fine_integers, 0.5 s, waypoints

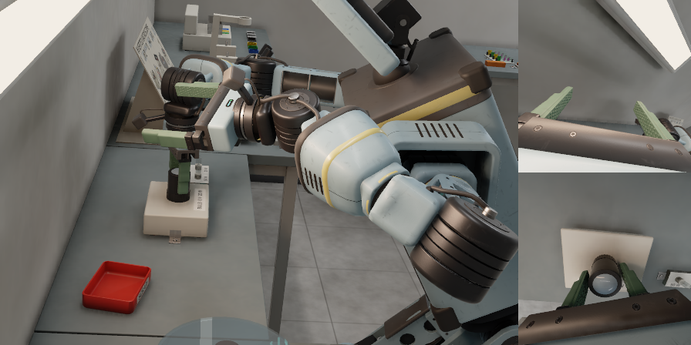R 528 -53 90, 0 0 -100, 42 -91 0, 54. L 501 288 354, 94 -31 -13, -24 -90 36, 110. Camera 336 1323 698, 2 -92 -38, -99 -6 9
52774,-5334,9024,30633,6808,0,5420,50139,28785,35439,20772,584,17162,11000

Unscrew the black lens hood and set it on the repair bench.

52773,-5349,8824,29672,-10311,37,5363,50117,28791,35446,20770,580,17162,11000
